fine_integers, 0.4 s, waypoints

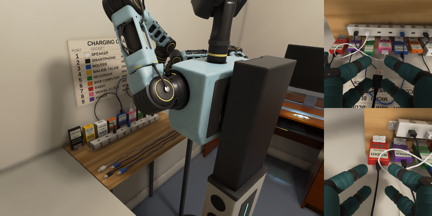R 538 -191 179, 41 7 -91, -23 97 -2, 27, tips 19 -22 131, 19 22 131, -19 18 131, -19 -18 131. L 429 -28 271, 40 3 -91, -14 99 -3, 17, tips 18 16 131, 19 -17 131, -19 -15 130, -19 12 129. Base. Camera -322 557 579, 68 -60 -42, -65 -76 5
53757,-19110,17903,-3161,26957,339,2735,1857,-2174,13083,1857,2181,13115,-1857,1806,13110,-1857,-1809,13125,42920,-2755,27073,-1984,27161,11,1660,1847,1623,13113,1857,-1657,13101,-1857,-1536,13038,-1857,1152,12914,0,0,0

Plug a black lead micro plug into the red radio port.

45936,-21962,16182,-7430,26255,1398,2746,1856,-2171,13086,1857,2171,13119,-1857,1801,13116,-1857,-1799,13129,43106,-2795,16882,-2078,27216,-557,1667,1848,1617,13121,1857,-1626,13111,-1857,84,12355,-1857,-249,12301,1,-5,-2
